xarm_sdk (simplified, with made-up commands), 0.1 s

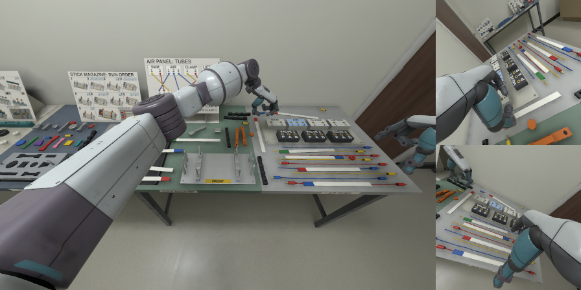R 499 -569 1073, -3 9 -100, 98 -17 -5, 85, tips 21 -14 152, 22 129 153, 8 54 93. L 845 -244 960, 0 -1 -100, 0 100 -1, 15, tips 24 -33 134, 26 -83 135, 8 -54 93. Base. Head 0 48. Camera 197 0 1436, 67 0 -74, 0 -100 0
right.set_servo_cartesian([498.6, -569.4, 1073.1, -177.2, -4.8, 80.0])
right.set_gripper_position(607)
right.move_thumb(21.4, -13.8, 151.8)
right.move_index(21.7, 129.3, 152.5)
right.move_middle(8.2, 53.9, 93.2)
left.set_servo_cartesian([844.9, -244.4, 959.5, -179.5, -0.2, 179.8])
left.set_gripper_position(107)
left.move_thumb(24.2, -33.1, 133.7)
left.move_index(25.9, -82.9, 135.5)
left.move_middle(8.5, -54.1, 93.2)
base.move(0.0, 0.0, 0.0)
head.move(-0.1, 47.9)

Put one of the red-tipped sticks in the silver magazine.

right.set_servo_cartesian([498.8, -562.3, 1046.1, -178.5, -2.5, 84.1])
right.set_gripper_position(610)
right.move_thumb(21.2, -13.5, 151.9)
right.move_index(22.1, 129.5, 152.5)
right.move_middle(8.1, 53.8, 93.3)
left.set_servo_cartesian([844.6, -244.6, 959.3, -179.5, -0.2, 179.8])
left.move_index(25.8, -82.4, 134.7)
left.move_middle(8.5, -54.1, 93.3)
base.move(-0.1, 0.2, 0.0)
head.move(0.0, 47.8)
